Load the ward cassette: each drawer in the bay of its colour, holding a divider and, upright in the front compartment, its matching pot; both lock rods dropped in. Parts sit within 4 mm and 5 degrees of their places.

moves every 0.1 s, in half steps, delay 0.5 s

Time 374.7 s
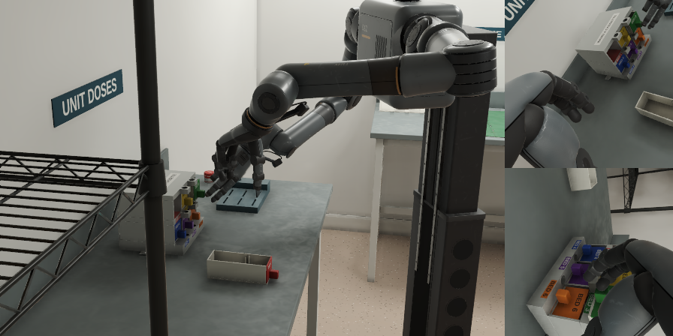C518 R474660697432572513480499402072t517502623i528590624m506591625r487540567e572605773 L494610580499600498574500433072t517498624i528409625m506409624r487460566e597547548

R494500501
R496500502
R496500502
R496498502
R496498502
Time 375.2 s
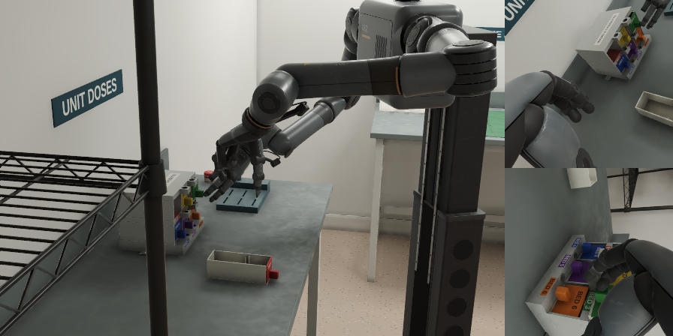C518 R473660697432572513480499402072t517502623i528590624m506591625r487540567e571604774 L494610580499600498574500433072t517498624i528409625m506409624r487460566e597547548

R496500504
R496500504
R494500501
R494500501
hold
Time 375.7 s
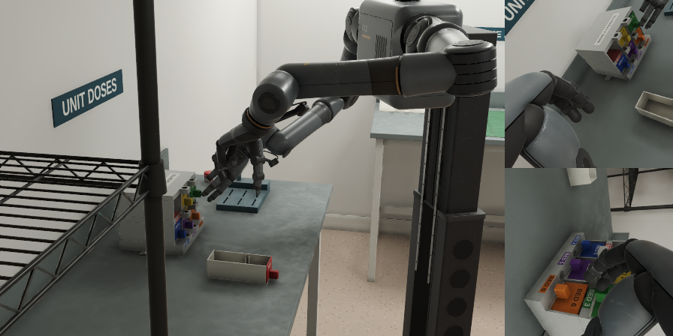C518 R472660698432572513480499402072t517502623i528590624m506591625r487540567e570604774 L494610580499600498574500433072t517498624i528409625m506409624r487460566e597547548

hold
hold
hold
hold
Rm500499500
